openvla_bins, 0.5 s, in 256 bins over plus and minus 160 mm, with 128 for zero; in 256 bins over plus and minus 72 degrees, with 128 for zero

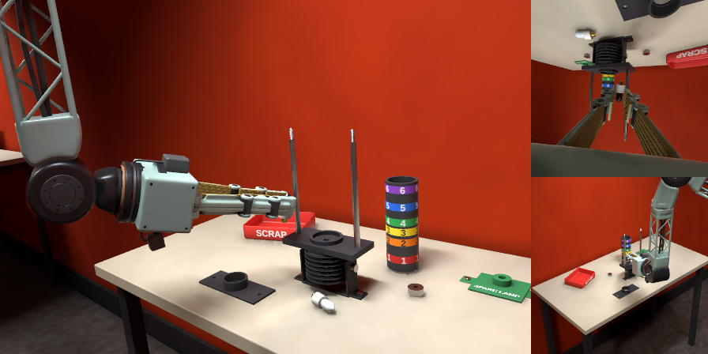R 21 45 754, 89 9 44, -41 -26 88, 20. Camera 378, -9 -97 -22

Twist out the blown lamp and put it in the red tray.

109 122 193 169 171 172 0
